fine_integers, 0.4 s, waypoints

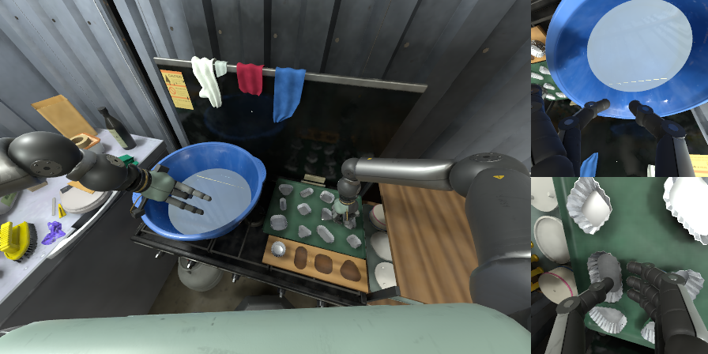R 495 -375 735, -5 -25 -97, 20 95 -25, 18, tips 0 -18 144, 23 20 146, 0 18 146, -23 18 146. L 475 252 1006, 41 -28 -87, 57 82 1, 27, tips 0 23 145, 23 -102 129, 0 -21 146, -23 -103 129. Base. Head -2 50. Camera 132 -2 1477, 64 -2 -77, -3 -100 0
49466,-37505,73517,-3174,-30762,3927,1810,0,-1763,14400,2303,1955,14608,0,1817,14596,-2303,1795,14596,47474,25231,100560,7898,25113,-1993,2662,0,2293,14500,2303,-10236,12906,0,-2139,14635,-2303,-10274,12909,0,0,0,-334,8743

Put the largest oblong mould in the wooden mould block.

49387,-38101,72467,-3174,-30688,4427,1323,0,-1326,14351,2303,1555,14569,0,1504,14625,-2303,1482,14625,47482,25246,100553,7900,25113,-1984,2686,0,2289,14498,2303,-10265,12880,0,-2181,14635,-2303,-10281,12930,-1,4,-2,-332,8741
